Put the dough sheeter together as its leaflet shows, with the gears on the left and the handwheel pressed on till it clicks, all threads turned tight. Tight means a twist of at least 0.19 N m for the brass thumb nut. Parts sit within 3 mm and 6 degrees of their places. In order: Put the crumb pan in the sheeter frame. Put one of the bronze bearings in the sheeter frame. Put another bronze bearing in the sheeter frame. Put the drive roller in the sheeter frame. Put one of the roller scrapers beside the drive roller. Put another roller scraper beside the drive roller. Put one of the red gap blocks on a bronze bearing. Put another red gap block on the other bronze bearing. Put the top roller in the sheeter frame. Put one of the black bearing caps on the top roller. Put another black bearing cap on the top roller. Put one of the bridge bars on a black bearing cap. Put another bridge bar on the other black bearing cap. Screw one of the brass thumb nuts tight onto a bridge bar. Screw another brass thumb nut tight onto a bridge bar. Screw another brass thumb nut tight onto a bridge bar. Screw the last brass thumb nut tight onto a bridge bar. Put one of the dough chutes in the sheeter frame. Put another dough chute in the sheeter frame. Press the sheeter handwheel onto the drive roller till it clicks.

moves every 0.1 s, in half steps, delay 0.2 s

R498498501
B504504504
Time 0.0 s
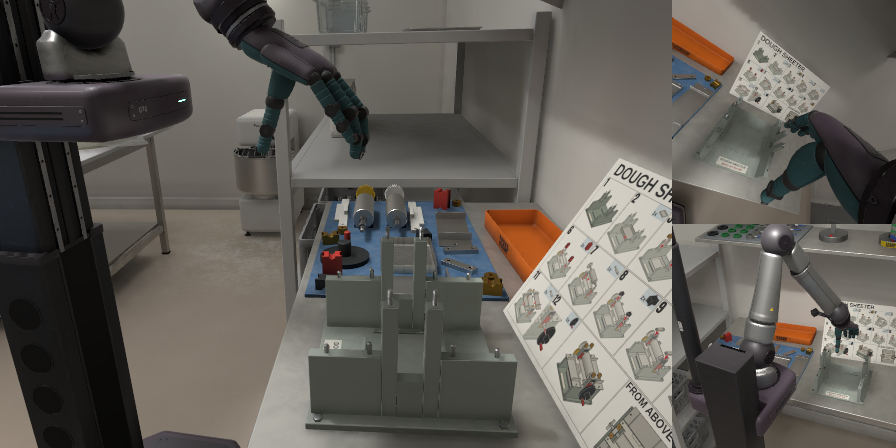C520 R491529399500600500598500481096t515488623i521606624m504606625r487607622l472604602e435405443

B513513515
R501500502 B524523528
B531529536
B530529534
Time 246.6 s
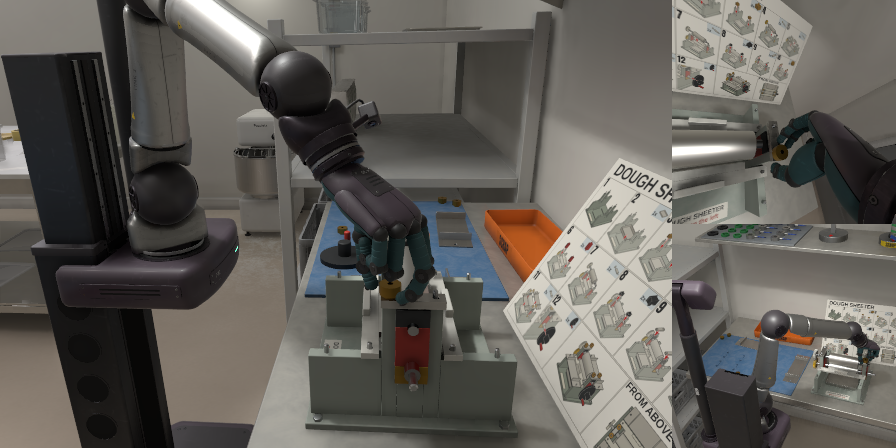C520 R513564375499600500579501438031t515524625i524570626m506570625r490540566l478540559e433478450

R494438554504478505500m500501500
R494458581505468509500
R492480603505460511500
R490500616505454511500
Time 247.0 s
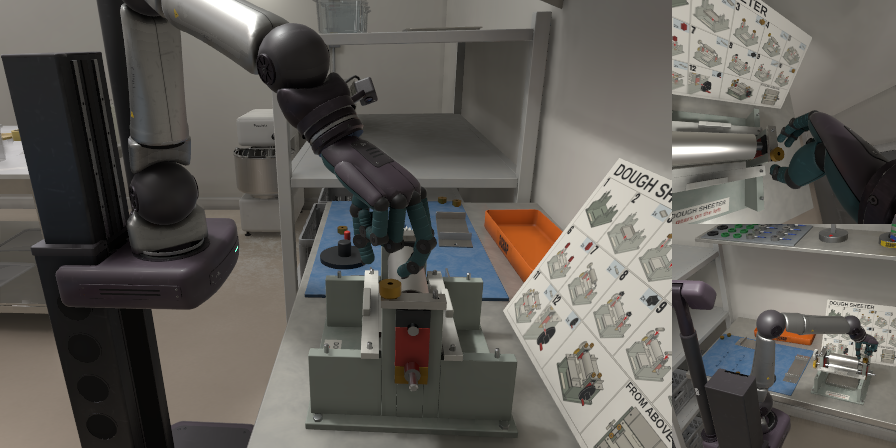C520 R512554381498600501583503445036t515521625i524572626m507572625r490540566l479539560e430476455

R489510621505452511500
R489514622505450511500
R489514622505450509500
R489514622502450508500
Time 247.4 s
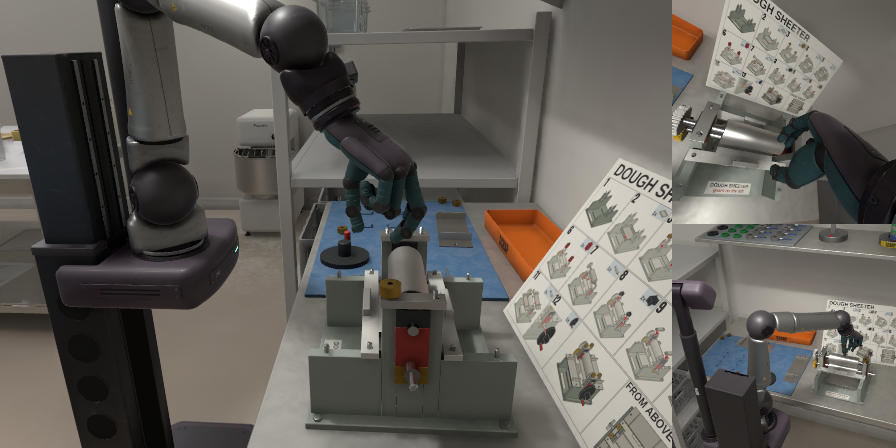C520 R511554400491600502594509468036t515521625i524572626m507573625r490540566l479539560e425475462

R489514622502450508500
R490516624502450508500
R490520624502450506500
R488528625501452504500
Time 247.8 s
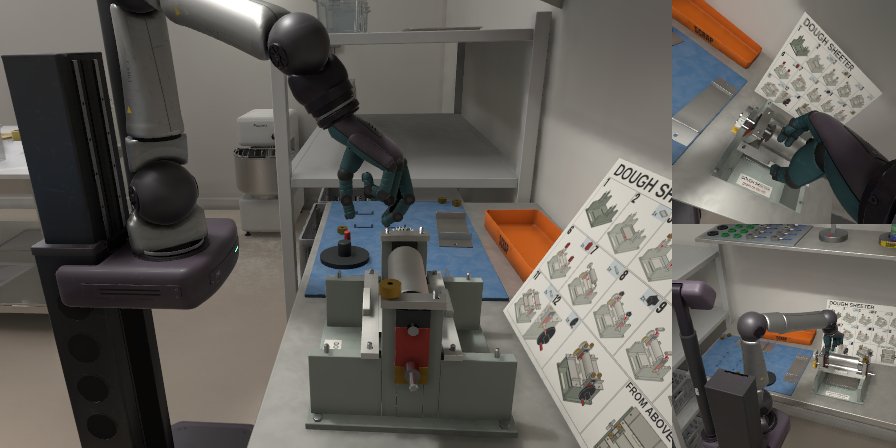C520 R509557421486599500599514497036t515521625i524572626m507573625r490540566l479539560e420475468

R488534625501452504500
R486540624501450502500
R486542626501450502500
R486542624500450500500
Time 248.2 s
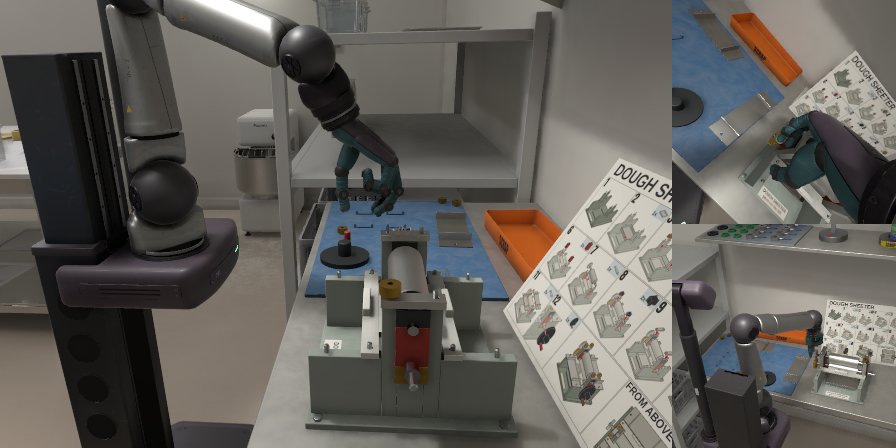C520 R508561439484599496596517521036t515521625i524572626m507573625r490540566l479539560e417475471

R488542625502450499500
R487540623501450498500
R487540623503450497500
R486540624503450497500
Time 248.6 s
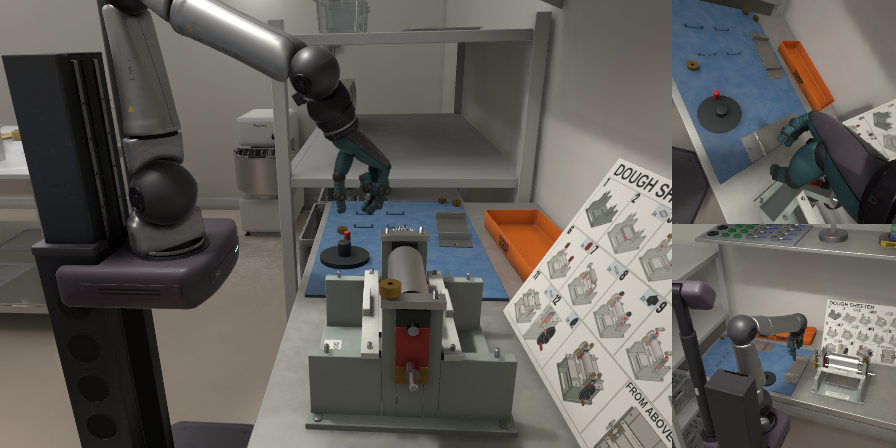C520 R506569462485598491584517551036t515521625i524572626m507573625r490540566l479539560e415475472

R486542624505450496500
R485542622507452496500
R487540621507452496500
R487540621509452495500
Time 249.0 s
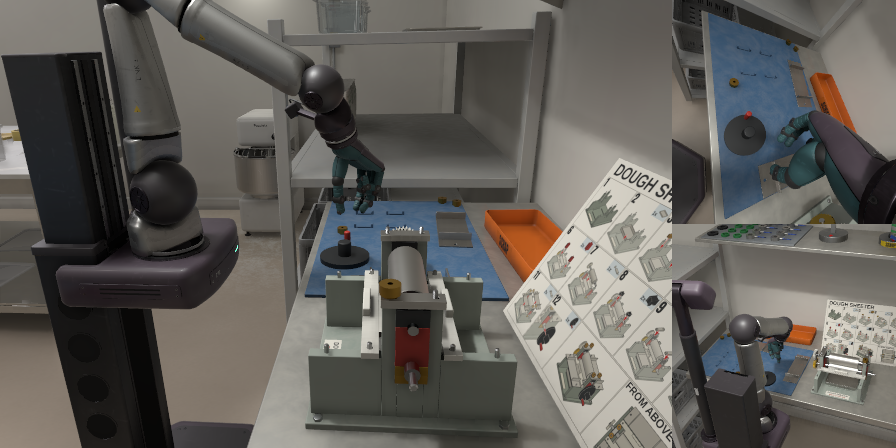C520 R504576483490599488566515573036t515521625i524572626m507573625r490540566l479539560e419475469

R486540619509450495500
R486540619511452495500e581510465
R486540617511452495500
R488536610513454496500
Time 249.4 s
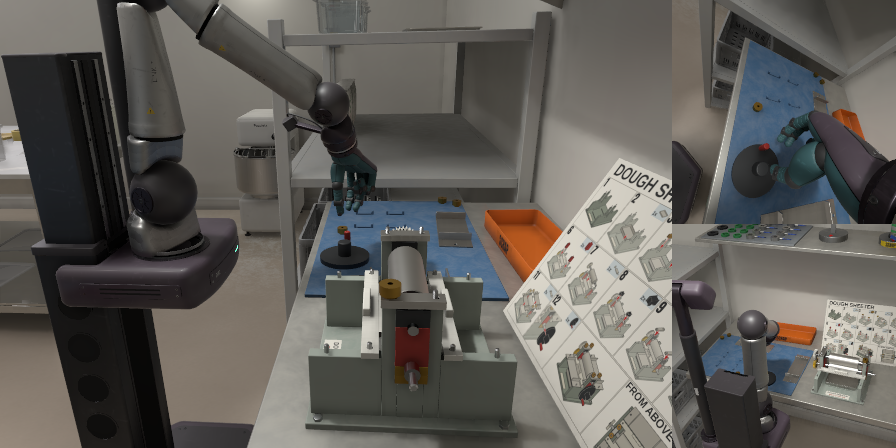C520 R503582501495599490547511588036t515521625i524572626m507573625r490540566l479539560e426475466

R489536602513458496500
R490538585512466498500
R493542565510474499500
R494542542506484498500
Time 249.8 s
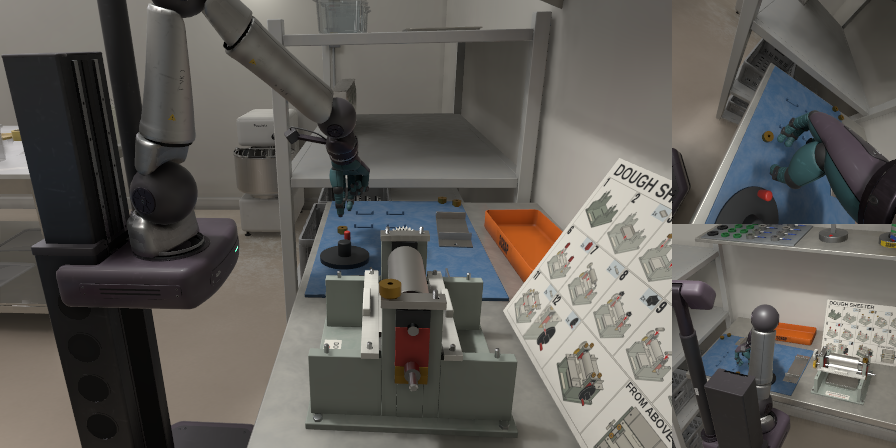C520 R501589522499600496519504598036t515521625i524572626m507573625r490540566l479539560e446479459

R496536522504490499500
R497524509
R499512502502498499500
hold
